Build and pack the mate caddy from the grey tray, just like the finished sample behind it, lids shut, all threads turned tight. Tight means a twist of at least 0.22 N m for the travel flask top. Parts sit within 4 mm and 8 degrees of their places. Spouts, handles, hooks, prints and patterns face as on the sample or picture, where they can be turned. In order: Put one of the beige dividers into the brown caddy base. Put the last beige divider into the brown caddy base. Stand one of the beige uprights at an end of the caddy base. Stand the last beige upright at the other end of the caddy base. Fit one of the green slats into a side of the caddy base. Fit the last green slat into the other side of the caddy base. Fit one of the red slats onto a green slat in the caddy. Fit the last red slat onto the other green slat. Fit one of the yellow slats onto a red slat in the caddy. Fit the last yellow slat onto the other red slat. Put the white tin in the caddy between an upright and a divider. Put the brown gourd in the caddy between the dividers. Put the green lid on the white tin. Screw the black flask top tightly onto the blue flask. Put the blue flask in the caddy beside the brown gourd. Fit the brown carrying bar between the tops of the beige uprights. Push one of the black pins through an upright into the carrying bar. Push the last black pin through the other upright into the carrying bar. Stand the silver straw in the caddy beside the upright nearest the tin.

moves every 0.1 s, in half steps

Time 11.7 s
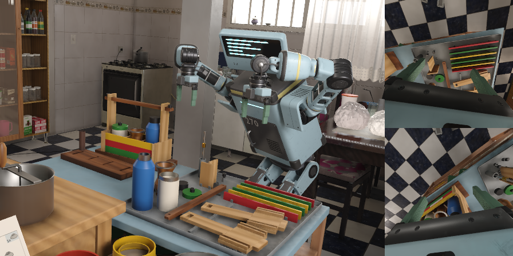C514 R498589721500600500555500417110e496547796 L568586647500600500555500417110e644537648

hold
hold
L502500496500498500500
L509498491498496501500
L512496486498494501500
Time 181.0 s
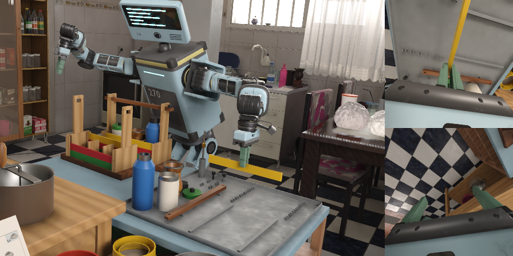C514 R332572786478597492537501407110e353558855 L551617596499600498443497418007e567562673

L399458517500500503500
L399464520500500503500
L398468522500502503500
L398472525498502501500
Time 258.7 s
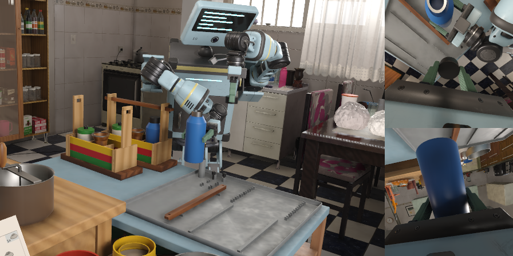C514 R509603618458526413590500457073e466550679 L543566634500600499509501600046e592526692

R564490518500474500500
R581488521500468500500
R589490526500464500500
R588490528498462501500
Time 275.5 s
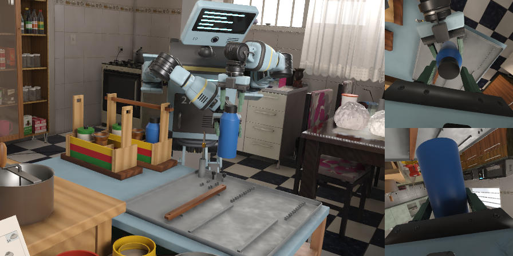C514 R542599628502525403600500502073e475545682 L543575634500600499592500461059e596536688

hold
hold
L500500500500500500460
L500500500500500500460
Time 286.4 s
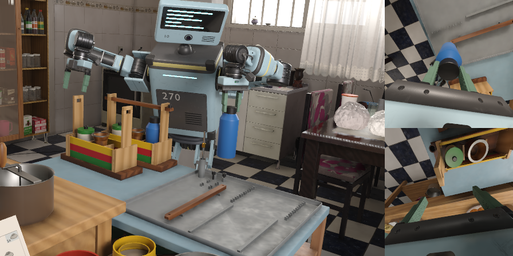C514 R377579697486597480582500443110e357539778 L543578640500600500409499458046e596545691

B497497493
B497496492
B498497494
B499495491
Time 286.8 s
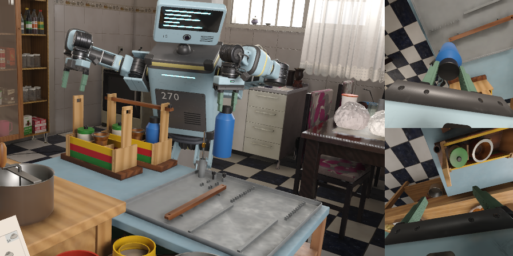C514 R374579701486597480581500441110e355539782 L539578640500600499408499460046e593545691

B500489481
B499482468
B498475457
B497470449
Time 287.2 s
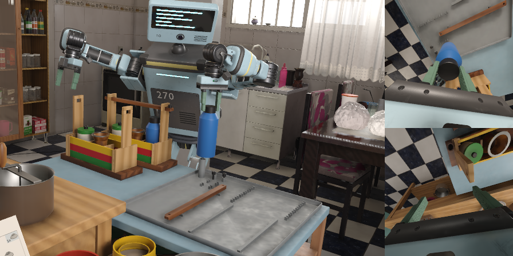C514 R360579714484597482575500434110e348539798 L519578639499600500405499468046e577545685

B497468445
B497469446
B497472450
B497477458
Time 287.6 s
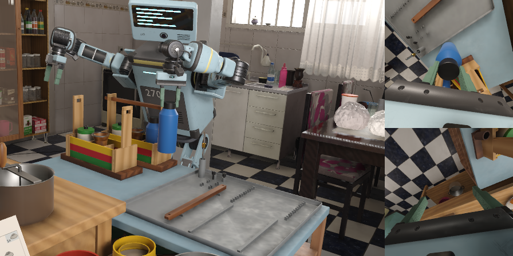C514 R335579744481597484564500423110e338539827 L480578644500600500401500484046e546545679

B498483470
B499491483
hold
hold
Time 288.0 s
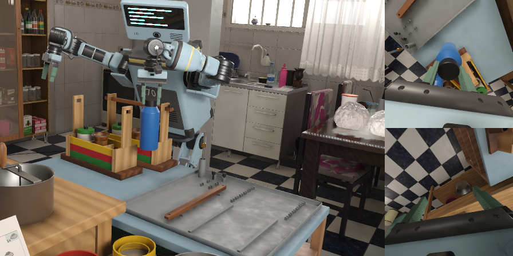C514 R328579756481597485559499419110e336539839 L466578647500600500400500490046e534545679

hold
hold
hold
hold
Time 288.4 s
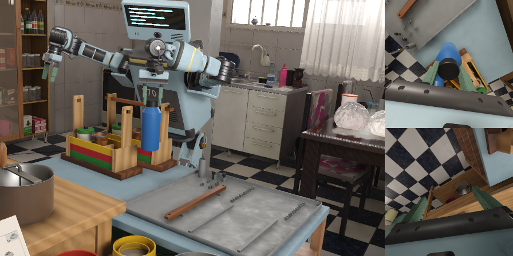C514 R329579755480597486559500419110e336539839 L467578647499600500401499490046e534545678

hold
hold
hold
hold
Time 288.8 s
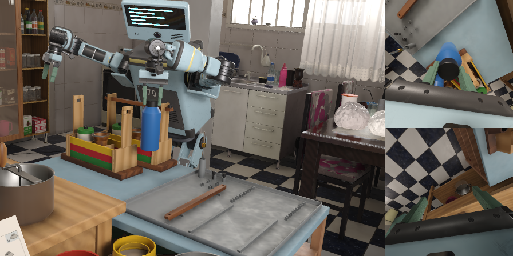C514 R329579755480597486559500419110e336539839 L467578647499600500401499490046e534545678

L497494520500496500500
L493486542500490500500
L486476566500482500500
L478474587500474500500
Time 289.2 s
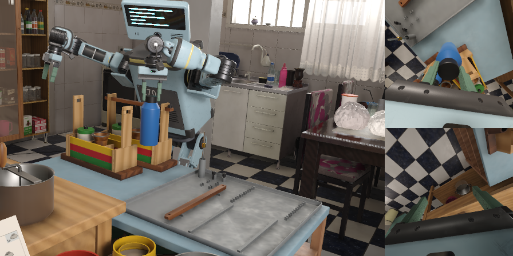C514 R329579755480597486559500419110e336539839 L465575658500600499402499480046e535544679

L468476593500470500500
L460480592500466500500e478474503
L450490579502466499500e462472502
L443498565503472500500
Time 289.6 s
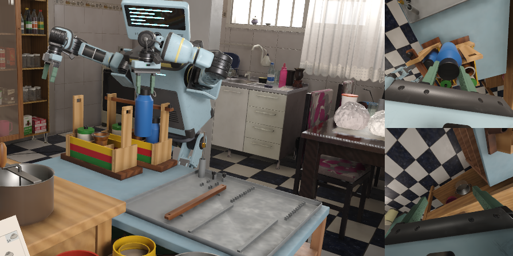C514 R329579755480597485559500419110e336539839 L456571676500600499410500457046e531540679

L435502543501480502500
L434504524500486500500
L438506502500488500500
L444512486500488500500
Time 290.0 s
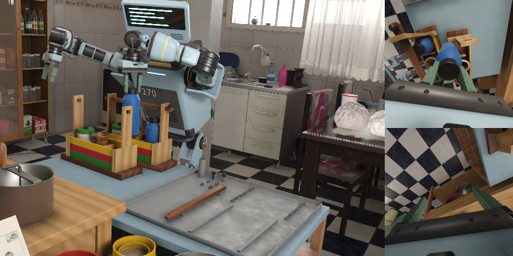C514 R329579755480597486559500419110e336539839 L442573680500600499415500447046e518538679

L450522467500490500500
L452528453e458510503
L462526453498498501500e462508502
L474518462e472506502
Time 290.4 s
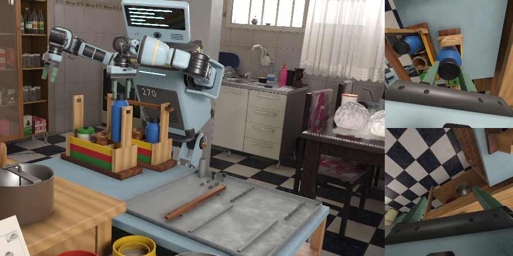C514 R329579755480597486559500419110e336539839 L432578671500600499417500444046e508540680

L485510479
L495504493500500500500
hold
hold
hold
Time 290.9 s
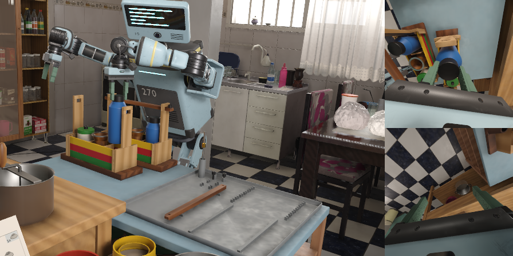C514 R329579755480597486559500419110e336539839 L431579669500600499418500443046e506541680

L500510500
L501522502
L501540502
L500550500
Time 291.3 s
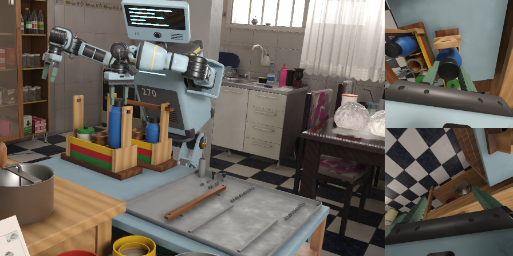C514 R329579755480597486559500419110e336539839 L431586669500600499418500443046e506543679

L500560500
L502560499e508524494
L503556500e507522495
L500548500e502522496
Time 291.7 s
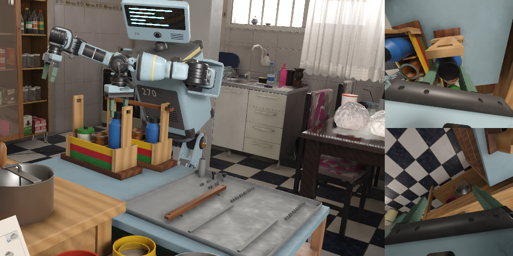C514 R329579755480597486559500419110e336539839 L431597669500600499418500443046e507549678

L498542501e500520497
L500534500e503516498
L500526500e499512498
L501520502e502510499
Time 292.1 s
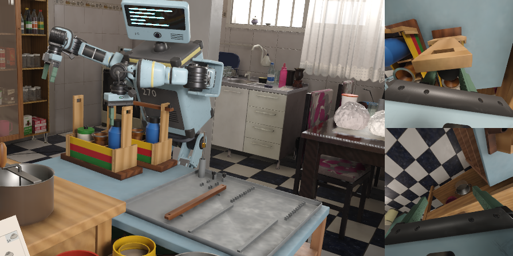C514 R329579755480597486559500419110e336539839 L431606669500600499418500443046e508553677

L500508500e500504500
L500504500e500502500
hold
hold
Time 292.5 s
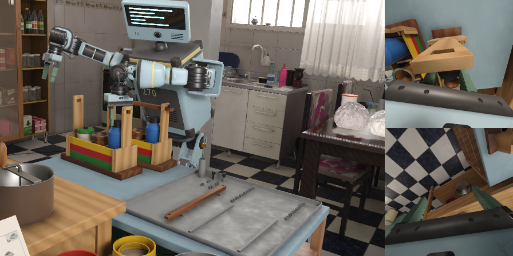C514 R329579755480597486559500419110e336539839 L431606669500600499418500443046e508553677

L500504500500500500513
hold
L500504500
hold
hold
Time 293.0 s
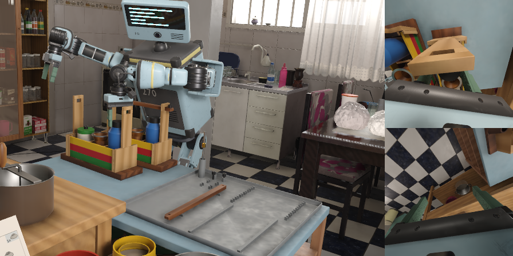C514 R329579755480597486559500419110e336539839 L431607669500600499418500443059e508554677

hold
L500486500
L500468500
L500448500500496500500
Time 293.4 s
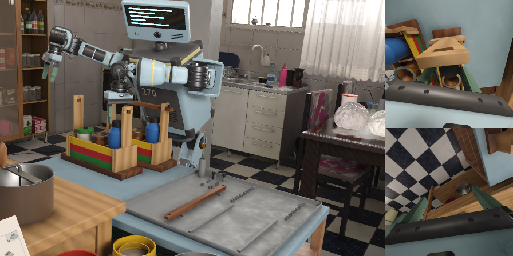C514 R329579755480597486559500419110e336539839 L431603669500600499418500443059e508552677

L501434502503490500500
L507420495504480502500e506462505
L515418490504472502500e509458506
L525428483502470503500e522466504
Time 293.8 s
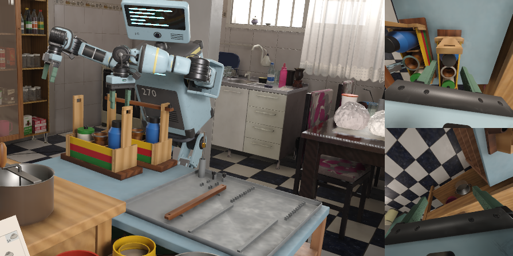C514 R329579755480597485559500419110e336539839 L433585668499600501428500430059e509545678

L534444476503472505500e534476500
L549466466505472504500
L561478455503470505500
L571498448503466505500
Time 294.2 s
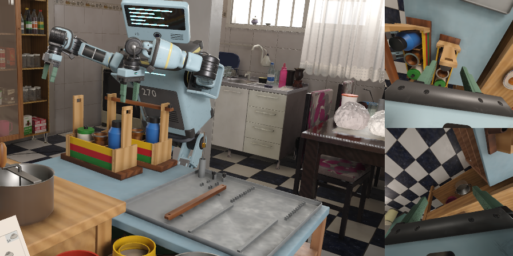C514 R329579755480597485559500419110e336539839 L445578659494600503446499416059e518542678

L574514445503464505500
L574528445503464505500e569518501
L571534445502464506500e566520503
L568538447502464506500e562524505
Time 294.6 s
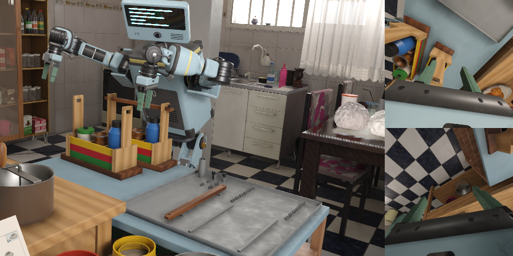C514 R329579755480597486559500419110e336539839 L461584647488599503471500404059e533546678

L569546449502466506500e559524507
L568546450500466507500
L565548450499464506500
L565554450501464504500
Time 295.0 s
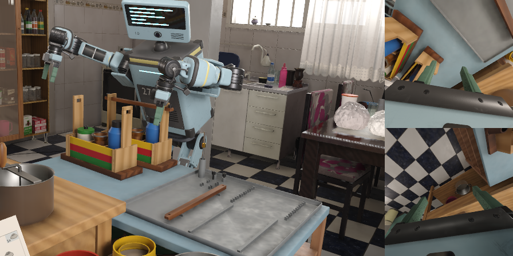C514 R329579755480597486559500419110e336539839 L474594638484599501494500400059e545552680

L565552450500464507500
L563554451500464507500
L563554451499464506500
L562556452497464507500
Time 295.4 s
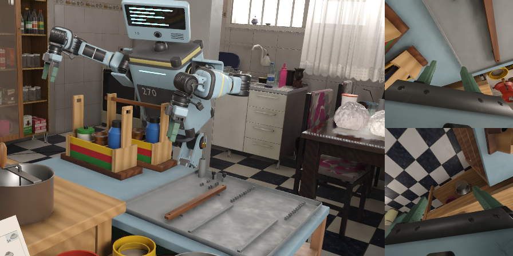C514 R329579755480597485559500419110e336539839 L489607625479598495525501403059e554558682

L562556452497464507500e527516510
L562558452496464505500e520514508
L560558450496464505500e519518509
L560560450496466505500e512520506
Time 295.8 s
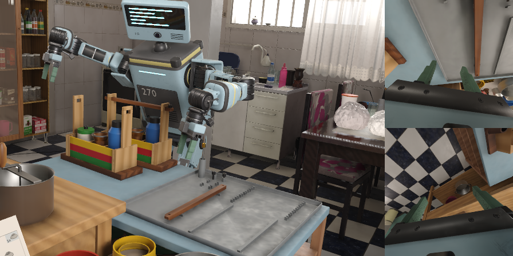C514 R329579755480597486559500419110e336539839 L502620614477596487550500414059e559562685

L559560451496466505500e505520504
L558558450495464506500
L556566451496464505500
L547568452496464505500
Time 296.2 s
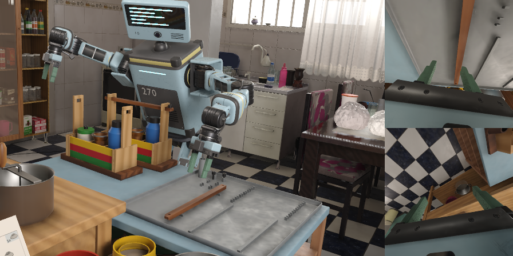C514 R329579755480597486559500419110e336539839 L515633603477595478572501430059e558567685

L537566455495468503500
L521556468495474503500
L506540481497482502500
L500522490497490500500
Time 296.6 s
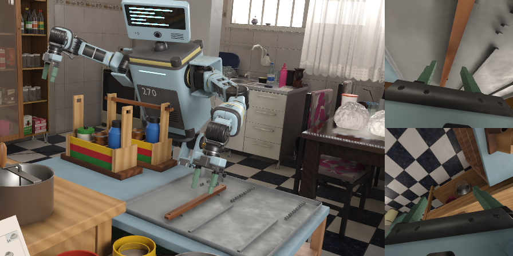C514 R329579755480597486559500419110e336539839 L519644597480594472583501444059e554573683

hold
hold
hold
L498510497500500500485
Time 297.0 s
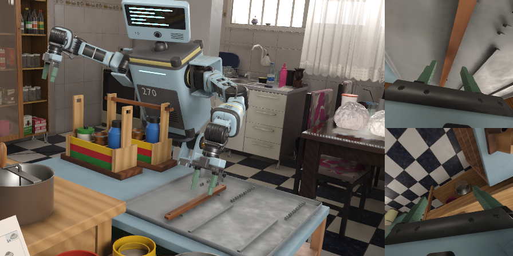C514 R329579755480597485559500419110e336539839 L518645597480594472583501444058e553573683

L493520493
L489532491
L490536490
L493532490
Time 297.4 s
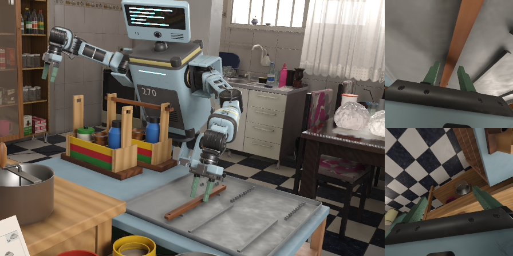C514 R329579755480597486559500419110e336539839 L517652595480594472583501444044e547577682

L495522493
L498512497
hold
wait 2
L500498500500500500460
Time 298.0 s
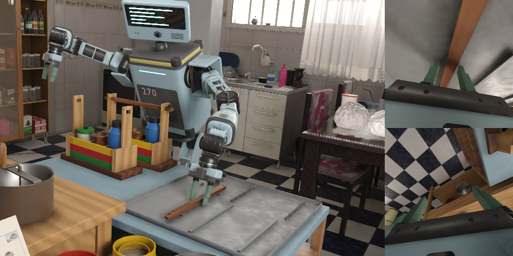C514 R329579755480597486559500419110e336539839 L516654594480594472583501444044e544579681

L500498500500500500460
L500500500500500500460
L500500500500500500472
hold
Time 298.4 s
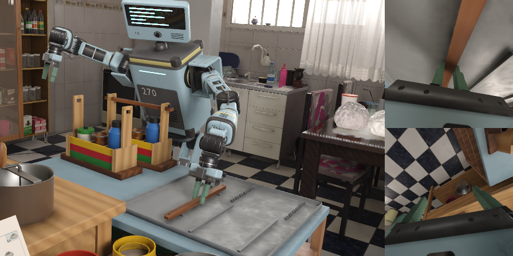C514 R329579755480597486559500419110e336539839 L516654594480594472583501444021e544579681

hold
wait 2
L500486500
L497468500500502500500
L489448498500510500500e509468496
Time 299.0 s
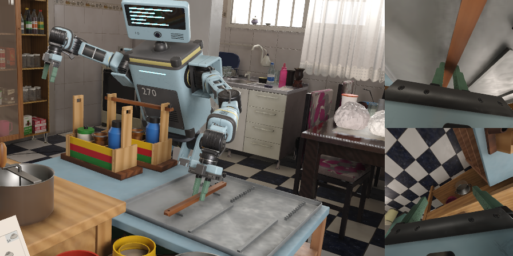C514 R329579755480597486559500419110e336539839 L515649594480594472582501443021e546578681

L477432499502518499500
L455424502502524499500
L433422506502528499500
L420428512503532498500
